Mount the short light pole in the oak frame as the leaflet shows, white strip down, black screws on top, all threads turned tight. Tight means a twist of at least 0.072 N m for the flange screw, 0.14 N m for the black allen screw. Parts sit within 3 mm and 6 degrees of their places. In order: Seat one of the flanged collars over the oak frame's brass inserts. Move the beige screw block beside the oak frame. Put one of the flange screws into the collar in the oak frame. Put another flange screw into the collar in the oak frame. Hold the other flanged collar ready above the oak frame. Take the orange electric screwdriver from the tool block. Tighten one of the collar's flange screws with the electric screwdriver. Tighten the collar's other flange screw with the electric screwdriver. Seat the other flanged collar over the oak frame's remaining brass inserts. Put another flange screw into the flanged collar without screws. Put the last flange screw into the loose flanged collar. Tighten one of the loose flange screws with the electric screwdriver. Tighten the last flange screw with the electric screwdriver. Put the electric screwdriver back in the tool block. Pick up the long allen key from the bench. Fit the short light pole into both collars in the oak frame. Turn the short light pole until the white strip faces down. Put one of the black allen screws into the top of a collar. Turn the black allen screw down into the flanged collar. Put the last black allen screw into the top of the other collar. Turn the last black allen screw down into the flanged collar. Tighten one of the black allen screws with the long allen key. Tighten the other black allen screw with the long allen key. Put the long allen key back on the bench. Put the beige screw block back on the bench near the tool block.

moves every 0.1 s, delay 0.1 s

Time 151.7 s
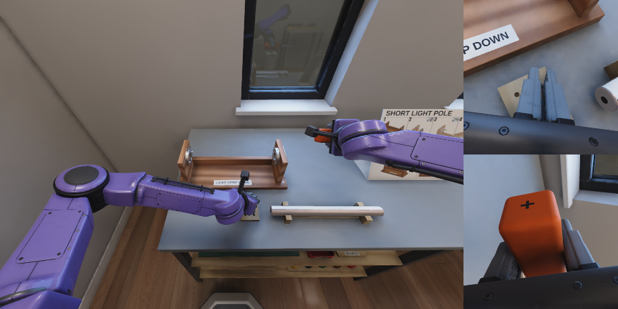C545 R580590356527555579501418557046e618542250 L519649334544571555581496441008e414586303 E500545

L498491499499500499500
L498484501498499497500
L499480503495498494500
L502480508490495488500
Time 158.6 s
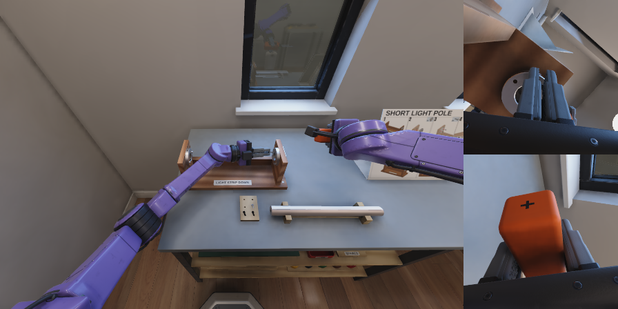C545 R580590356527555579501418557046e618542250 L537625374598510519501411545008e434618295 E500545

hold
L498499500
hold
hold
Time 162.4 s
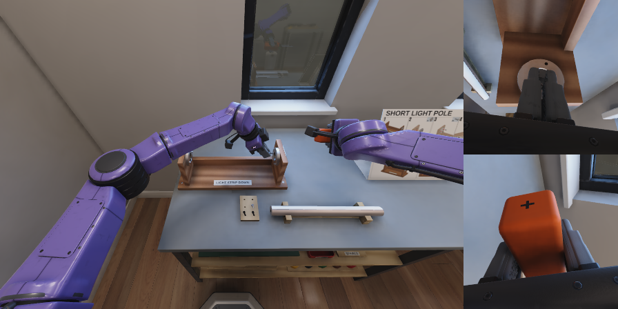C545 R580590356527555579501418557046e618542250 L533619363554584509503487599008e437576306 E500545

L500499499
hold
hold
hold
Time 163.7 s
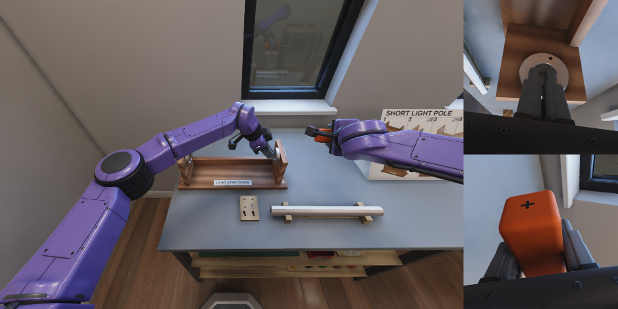C545 R580590356527555579501418557046e618542250 L536619363556583508501490600008e440577306 E500545

L503500499
hold
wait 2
L500499501
L500499502
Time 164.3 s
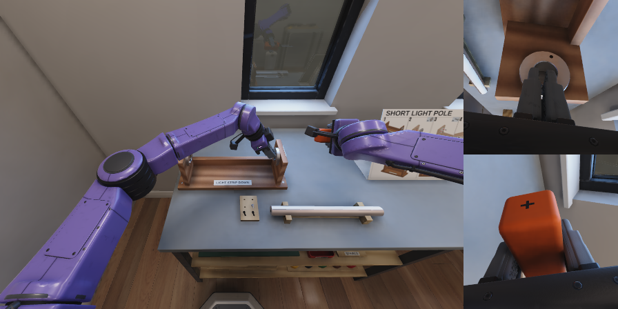C545 R580590356527555579501418557046e618542250 L537619363556583508501490600008e441577306 E500545

L500498504
L500498505
L500499506
L499500506
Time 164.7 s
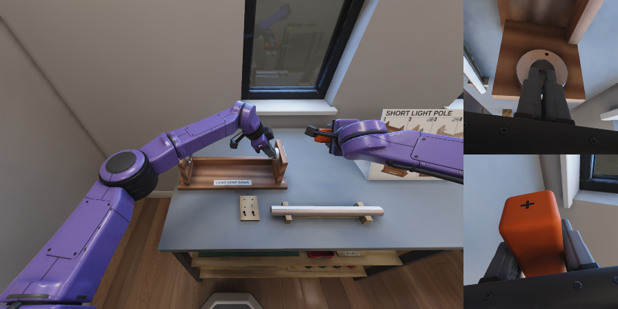C545 R580590356527555579501418557046e618542250 L538619364556583508501490600008e443577306 E500545

L499500506
L499500506
L500501506
L500502505
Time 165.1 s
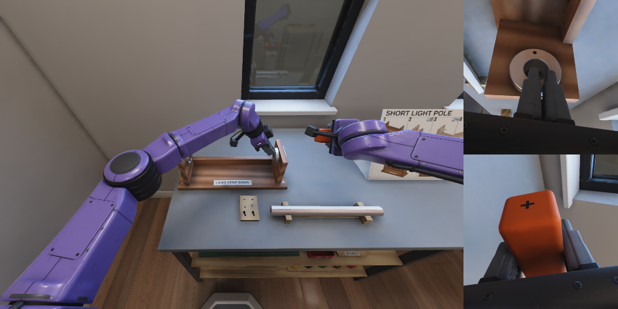C545 R580590356527555579501418557046e618542250 L537619367556583508501490600008e445577305 E500545

L500502505
L499502505
L499503506
L500504506
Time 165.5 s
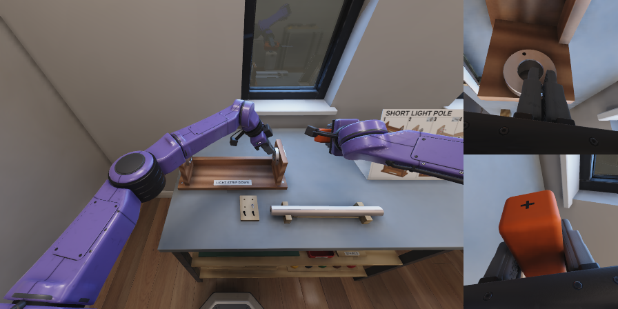C545 R580590356527555579501418557046e618542250 L537620369556583508501490600008e447577305 E500545

L500504505
L500504504
L499505505
L500500501500500500500
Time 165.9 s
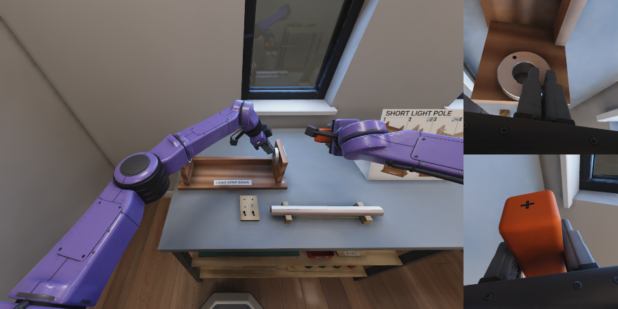C545 R580590356527555579501418557046e618542250 L538621370556583507501490600008e449578305 E500545

hold
hold
hold
L499499500501499500500
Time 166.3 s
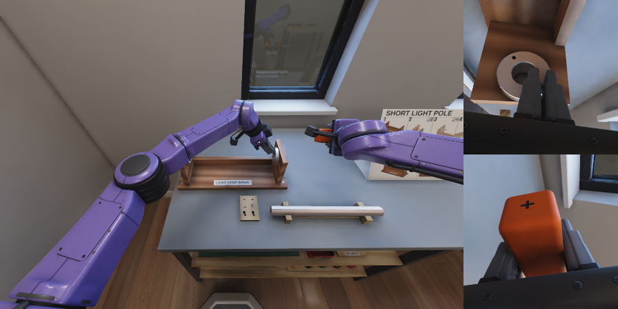C545 R580590356527555579501418557046e618542250 L538621370556583507502491600008e450578305 E500545

hold
L499499501
hold
L499498500
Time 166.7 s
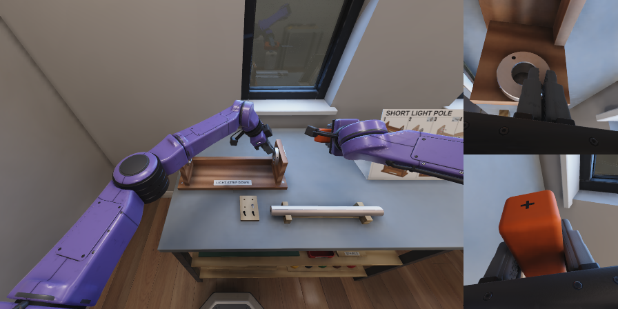C545 R580590356527555579501418557046e618542250 L538621370556583508501490599008e449578305 E500545

hold
L500498500
L501498500
L502498499
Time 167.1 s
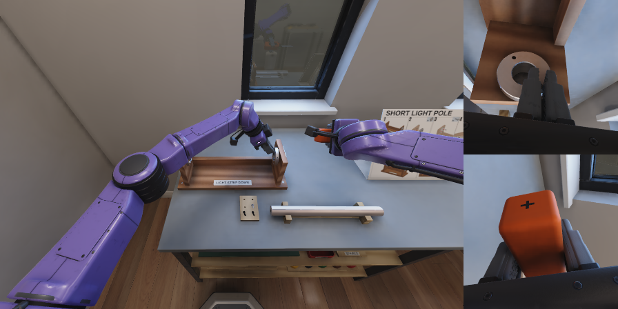C545 R580590356527555579501418557046e618542250 L538621370556583508501490599008e449578305 E500545

hold
L502499500
hold
hold
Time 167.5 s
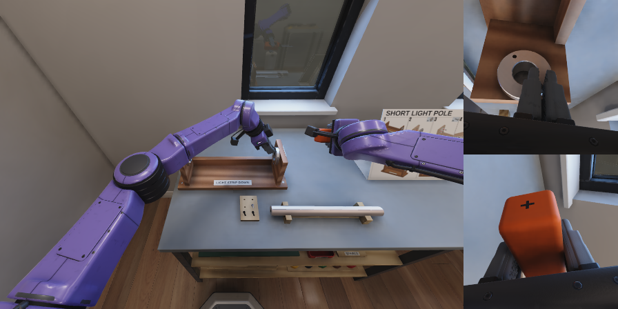C545 R580590356527555579501418557046e618542250 L538620370556583508501490599008e450578305 E500545

L500499500
hold
hold
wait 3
L500499500500500500512
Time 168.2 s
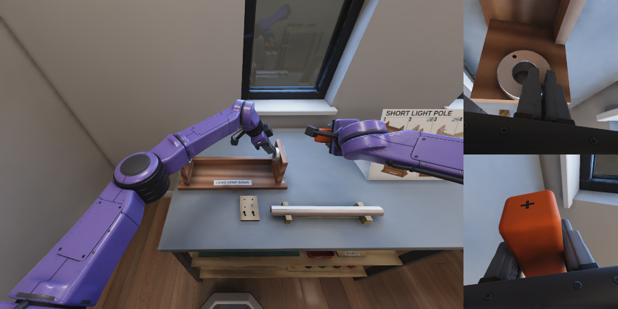C545 R580590356527555579501418557046e618542250 L538620370556583508501490599008e450578305 E500545

hold
hold
hold
hold
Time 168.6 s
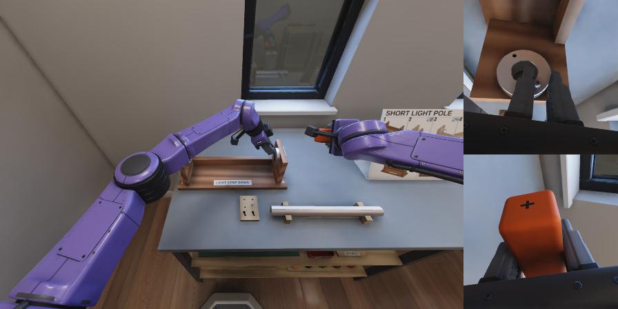C545 R580590356527555579501418557046e618542250 L538620370556583508501490599020e450578305 E500545

hold
L498500500500500500504
L495500500
L491500499501500499515
L487500499504501498500
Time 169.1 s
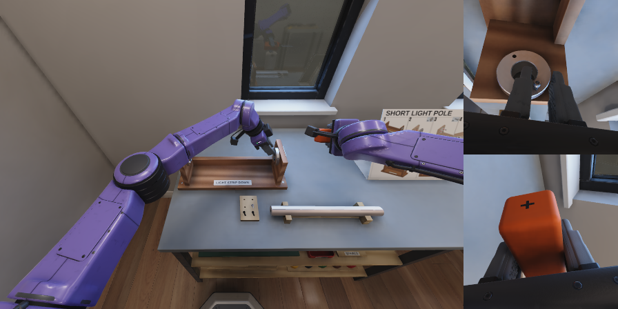C545 R580590356527555579501418557046e618542250 L538620370556583508501490599024e449578305 E500545

L485501499508503496511
L488503499514505493500
L492504499520507490510
L498504498525508488500
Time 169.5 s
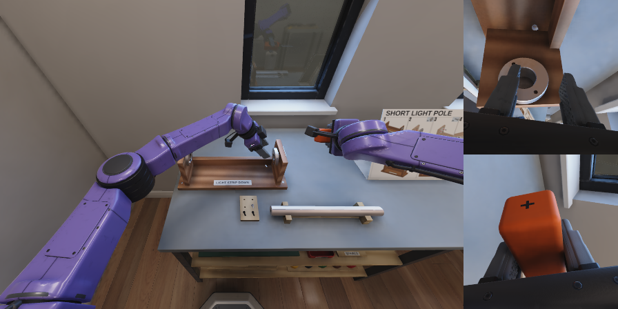C545 R580590356527555579501418557046e618542250 L533621370560579514503480598050e438580306 E500545

L500504498527509487511
L502504497528509486500
L502504497529510486511
L502504496529509486500
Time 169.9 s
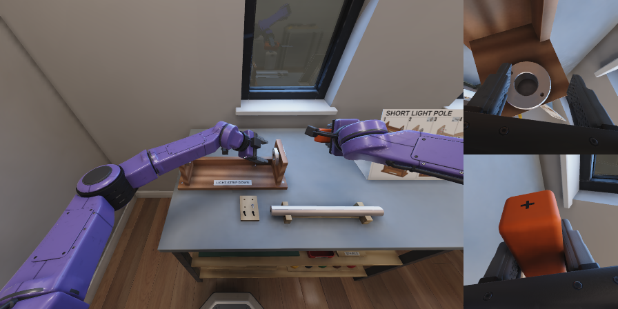C545 R580590356527555579501418557046e618542250 L533623369574560530508448585071e423589305 E500545

L501504495528509487504
L501503495526509487500
L501502496523508489500
L500502498517505491500
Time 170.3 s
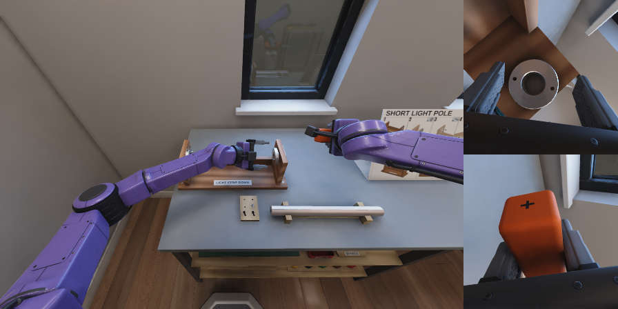C545 R580590356527555579501418557046e618542250 L533624368587533537505420560086e416602300 E500545

L500501498511503494500
hold
hold
hold
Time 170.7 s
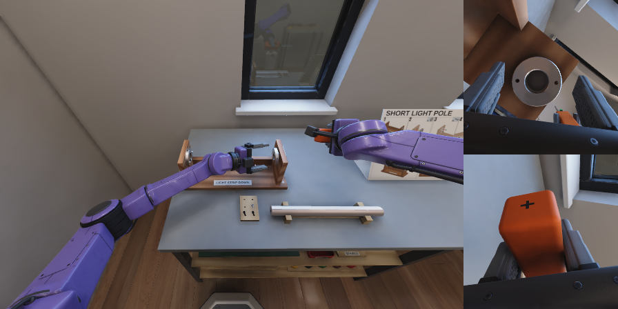C545 R580590356527555579501418557046e618542250 L534625367591519537500411545086e417613295 E500545

hold
L503501500500500499500
L506501500501500497500
L511501500502500495500
L515500500503500494500
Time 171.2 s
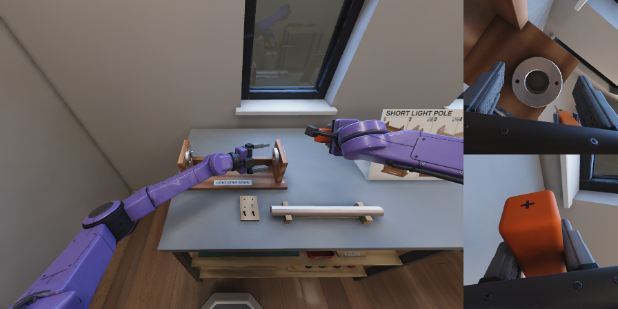C545 R580590356527555579501418557046e618542250 L535625367591518537499411545086e418614295 E500545

L516501500502500495500
L514501499502500496500
L509500499
L505499499
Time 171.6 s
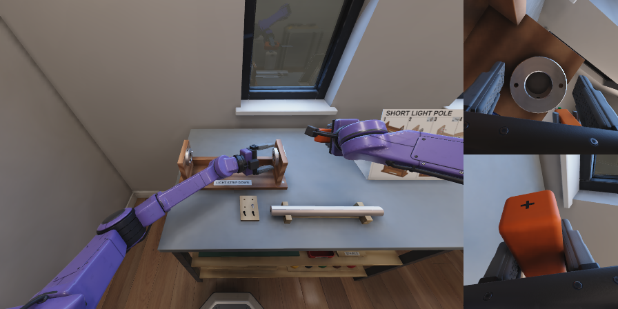C545 R580590356527555579501418557046e618542250 L540625367592511537493410543086e425620293 E500545

L502499500
hold
hold
hold
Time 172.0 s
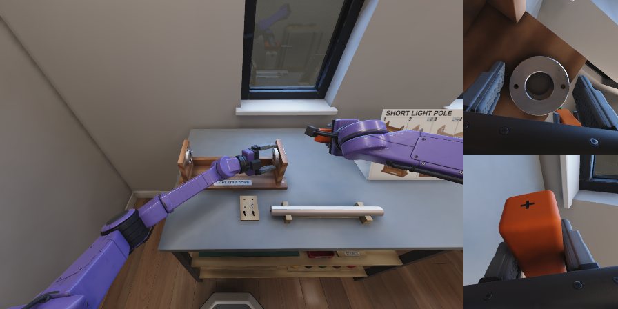C545 R580590356527555579501418557046e618542250 L542625367592510537493410542086e426621293 E500545

L500500499500500500460
L500500499500500500460
L500500499500500500460
L500500499500500500490
L500500499500500500490
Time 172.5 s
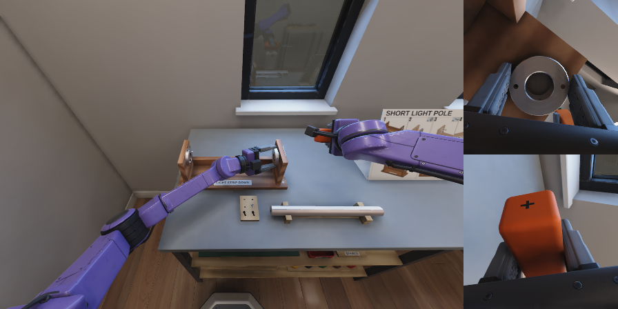C545 R580590356527555579501418557046e618542250 L542625367592510538493410542071e426620293 E500545

L500500499500500500490
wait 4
L500500499499500501500
L500500499497500502500
L500500499493501504500
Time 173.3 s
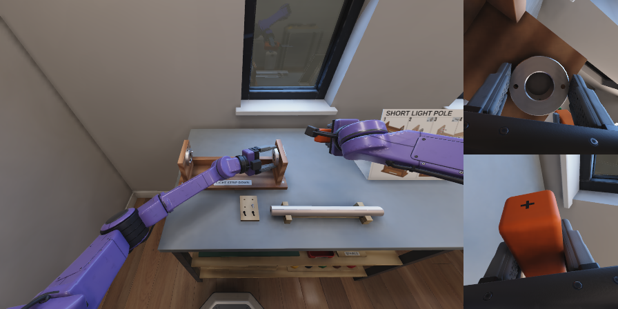C545 R580590356527555579501418557046e618542250 L542625367592511538493410543071e426620293 E500545

L500500499490501506500
L499500499485501506500
L499500498482501504500
L499501498478501502500
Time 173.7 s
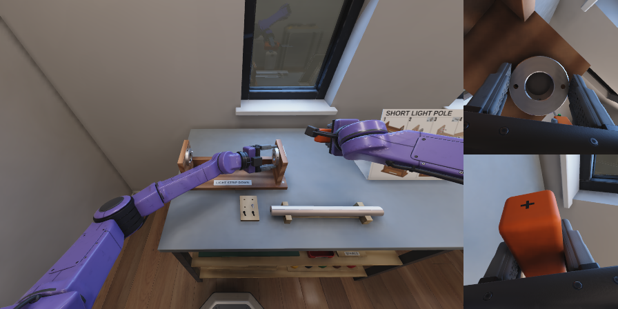C545 R580590356527555579501418557046e618542250 L542625367591523534500417556071e424611298 E500545

L500501498475500501500
L500501498473500500500
L500501498473500500500
L500501497473500500500
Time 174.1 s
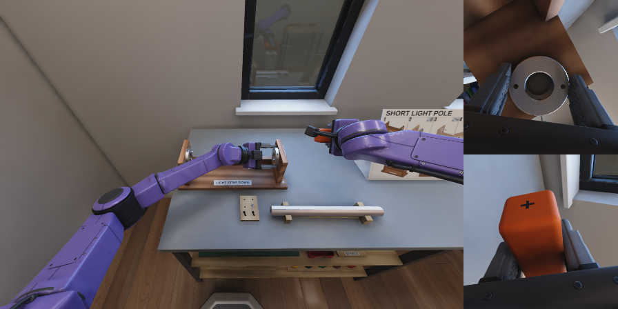C545 R580590356527555579501418557046e618542250 L542626366591534524501440580071e425605301 E500545

L500501497474500500500
L500500497475500500500
L500500498477500500500
L500500498482500500500
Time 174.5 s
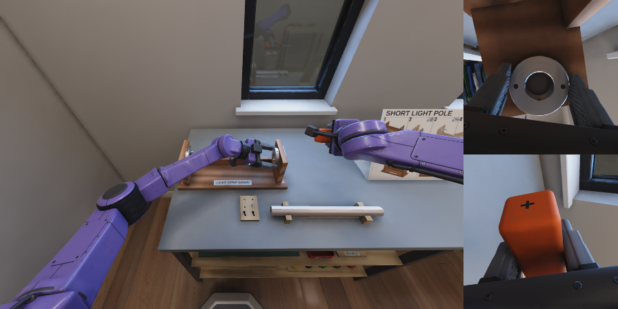C545 R580590356527555579501418557046e618542250 L542626365591540512501470595071e429602302 E500545

L500500498488500500500
L500499499494500500500
hold
hold
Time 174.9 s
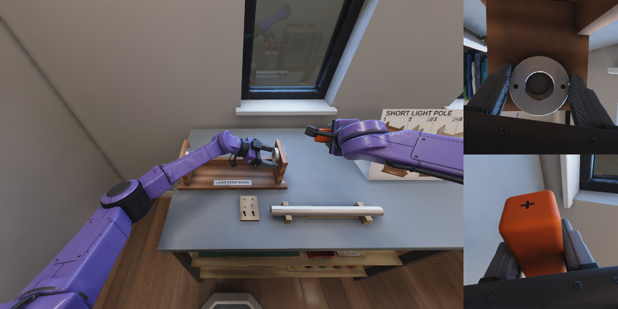C545 R580590356527555579501418557046e618542250 L542626365591542506501485599071e432600303 E500545

hold
L501499499
L502499499
L503499499
L504499499
L503499499500501501500
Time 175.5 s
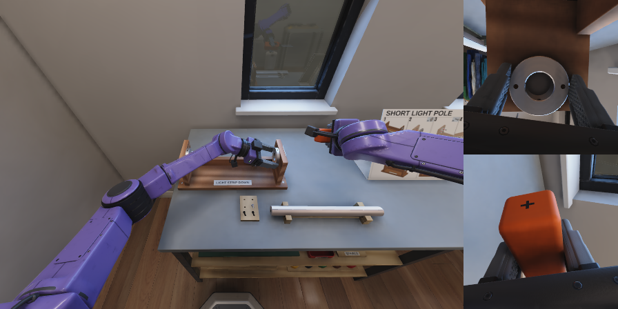C545 R580590356527555579501418557046e618542250 L542626365591542506501484599071e432600303 E500545

L500499499500500500500
hold
hold
hold
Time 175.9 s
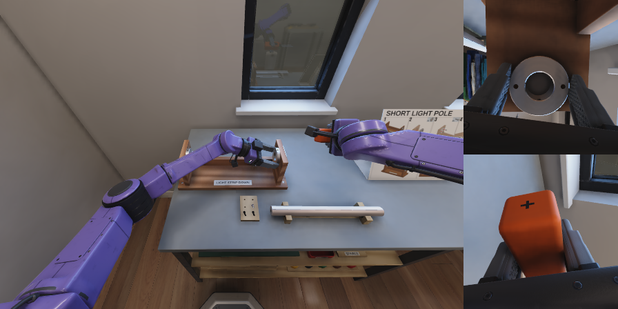C545 R580590356527555579501418557046e618542250 L542626365591542506501485599071e433600303 E500545

hold
hold
L500499499500501500515
hold
hold
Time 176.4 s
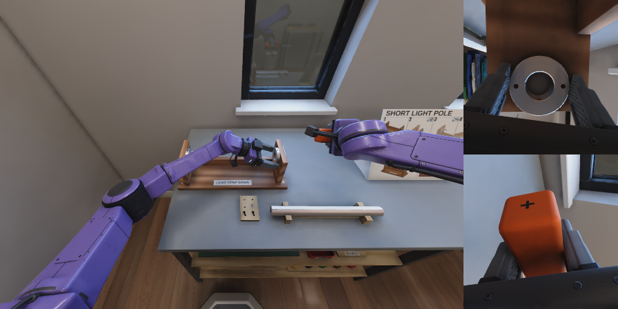C545 R580590356527555579501418557046e618542250 L542626365591542505501484599086e433600303 E500545

L499500500
L498500500
L496500500
L490500499
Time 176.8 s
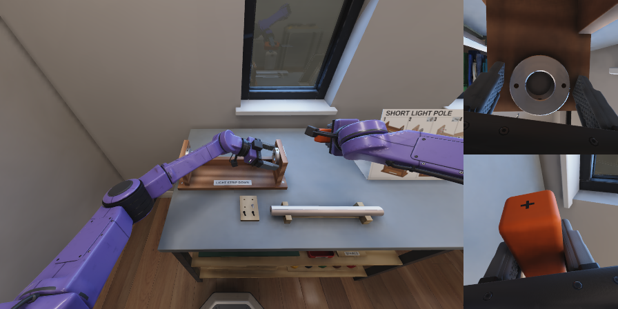C545 R580590356527555579501418557046e618542250 L542626365591542505502485599086e433600303 E500545

L481500498501501501500
L473501495502503504500
L470504489505506508500
L473507481509510513500
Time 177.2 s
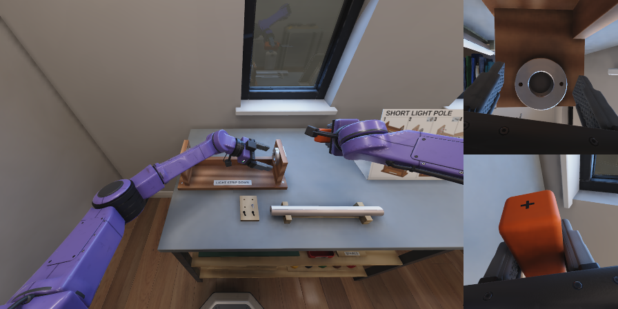C545 R580590356527555579501418557046e618542250 L535626364589545504504483598086e427600303 E500545

L480510475512514517500
L485510471514517520500
L488511470515518522500
L488512470515518523465
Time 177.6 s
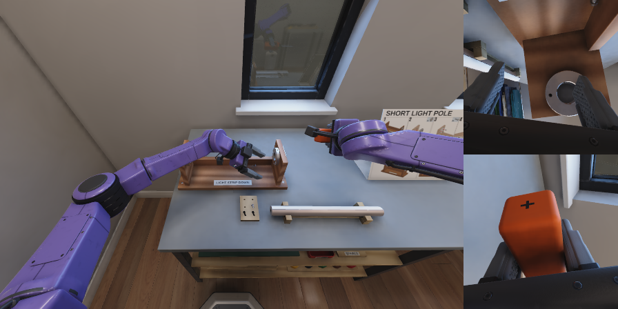C545 R580590356527555579501418557046e618542250 L527630355578563498526471592086e420594303 E500545

L487512470515518523500
L487511471515518522460
L487510471515517522488
L487510472515517522490
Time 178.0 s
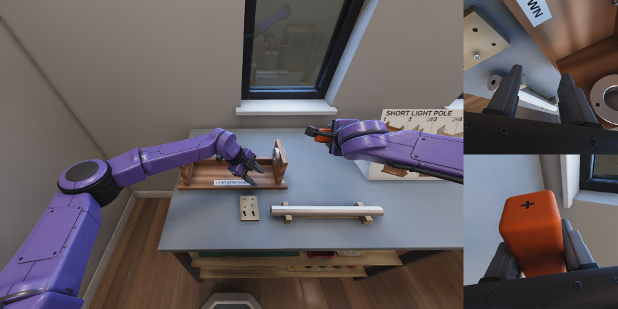C545 R580590356527555579501418557046e618542250 L522634344556583497555465576045e419583304 E500545

L487510472515517522500
L486509473514517522500
L487508475514517521500
L488506478512515519500
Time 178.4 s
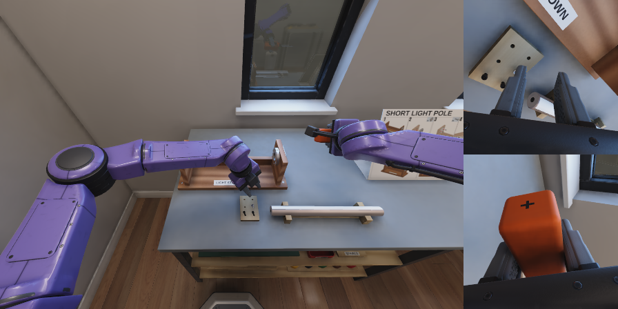C545 R580590356527555579501418557046e618542250 L517638334531595505579471554036e422572304 E500545

L492505483509511514500
L495503489506507509497
hold
L498500498501501502500
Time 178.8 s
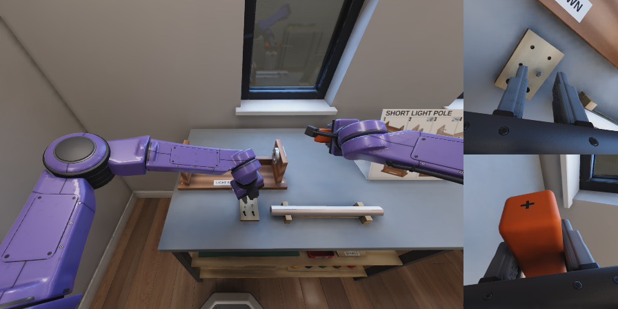C545 R580590356527555579501418557046e618542250 L514640328516598514590480540033e426564304 E500545

hold
hold
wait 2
L501504501498500500483
L502509501497500501500
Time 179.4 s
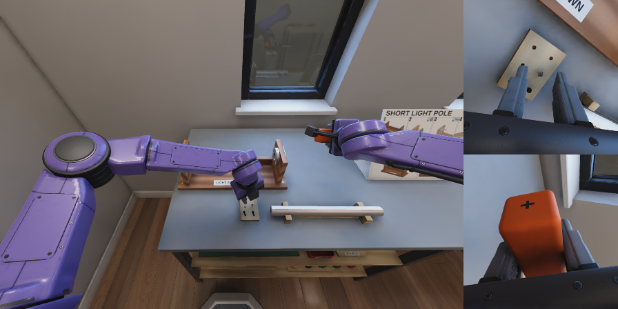C545 R580590356527555579501418557046e618542250 L514640328515598514590481539033e427563304 E500545

L504515502495500502500
L505519502495500503500
L505519501495501502500
L504517499
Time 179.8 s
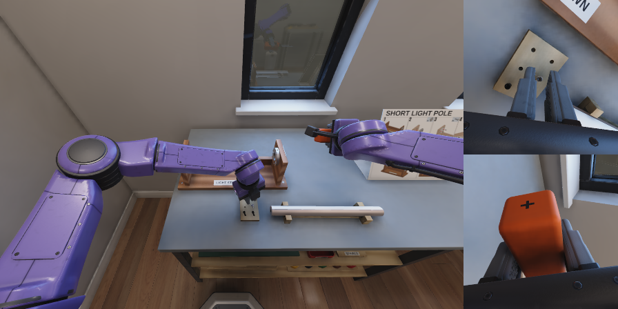C545 R580590356527555579501418557046e618542250 L516645329512599508590485540016e430567305 E500545

L503511499499500500500
L501507498
hold
L500501499
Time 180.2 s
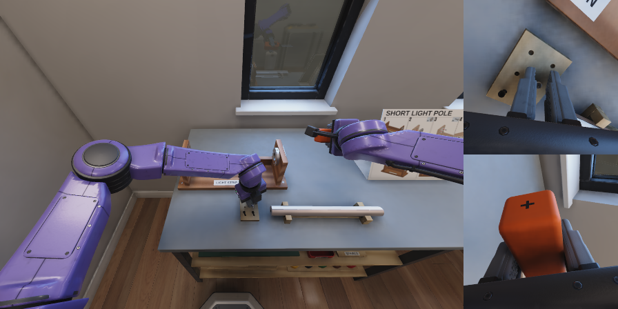C545 R580590356527555579501418557046e618542250 L517650329512599506591487540016e433570305 E500545

hold
L500500500500500500484
hold
hold
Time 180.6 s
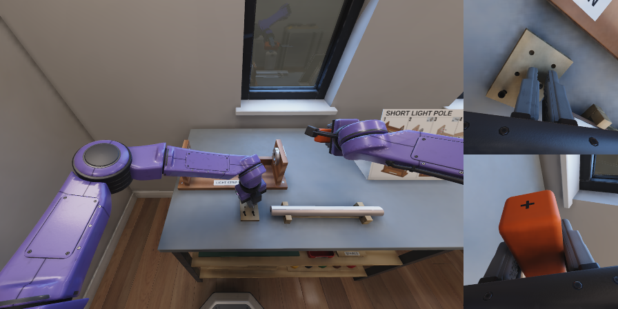C545 R580590356527555579501418557046e618542250 L517650328512599506591487540008e433570305 E500545

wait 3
L499496500
L498492501
L499484505500500497500
L500480511501499492500
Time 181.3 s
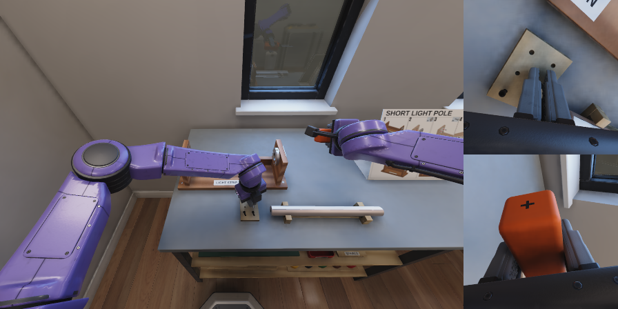C545 R580590356527555579501418557046e618542250 L517649329511599506591487540008e433569305 E500545

L505478519502497484500
L509479524503495478500
L512480530503494472500
L514482533504493469500
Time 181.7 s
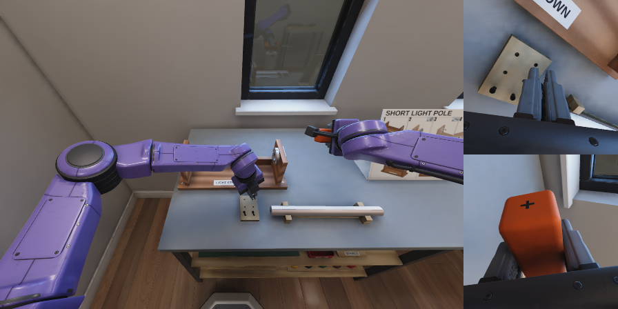C545 R580590356527555579501418557046e618542250 L518642335528596508586471543008e425571305 E500545

L514482535504493467500
L514481535505493467500
L513480535505493467500
L513480534505493466500
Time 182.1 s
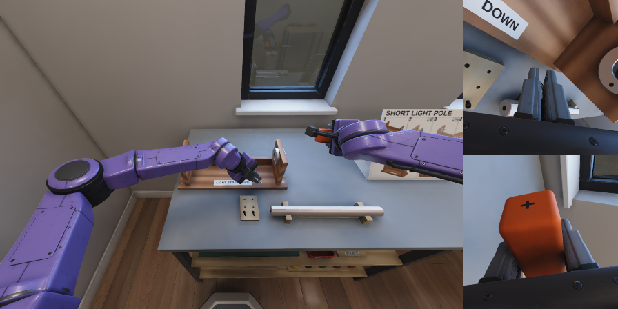C545 R580590356527555579501418557046e618542250 L524635347562577516563439547008e414583303 E500545

L512480534504493466500
L512480535504493467500
L511482534504493470500
L510486532504493474500
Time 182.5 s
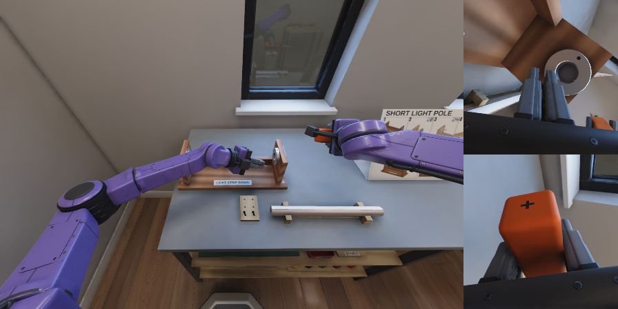C545 R580590356527555579501418557046e618542250 L529627360587543525528417548008e412599299 E500545

L510494528503495482500
L510500523502497489500
L509504516
L507504510
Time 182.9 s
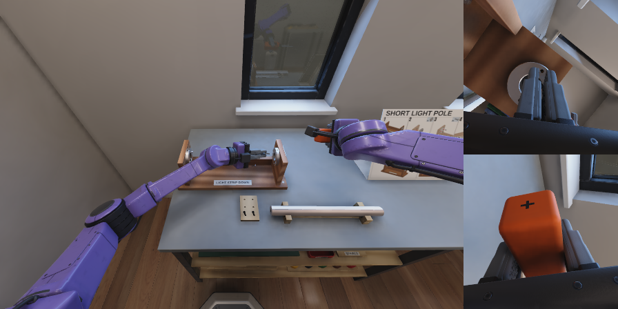C545 R580590356527555579501418557046e618542250 L533624371593519532503411546008e420613296 E500545

L504502505
hold
hold
L500500499
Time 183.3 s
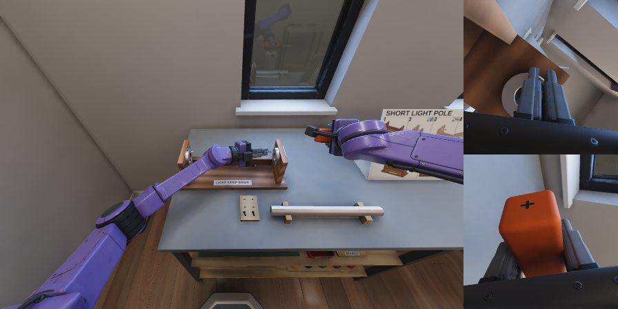C545 R580590356527555579501418557046e618542250 L535625374593518532501411546008e425615296 E500545

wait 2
L501500499
L502500499
L503500500
L504500500500499499500
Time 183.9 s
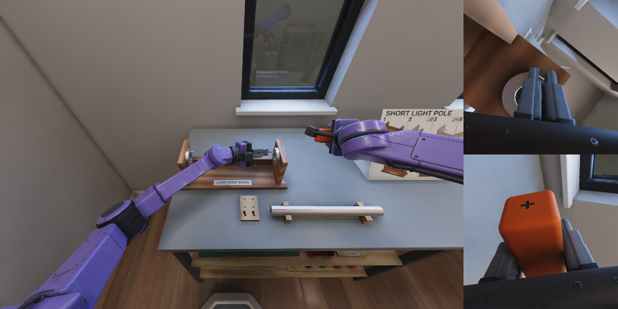C545 R580590356527555579501418557046e618542250 L535625374593518532501411546008e425615296 E500545

L505500500
L505500499
L505500499
L507501499
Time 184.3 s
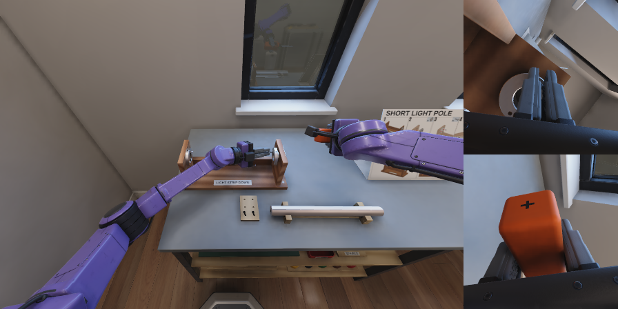C545 R580590356527555579501418557046e618542250 L537625374593517533500411546008e426615296 E500545

L507500500
L506499500
L506499500
L506499500
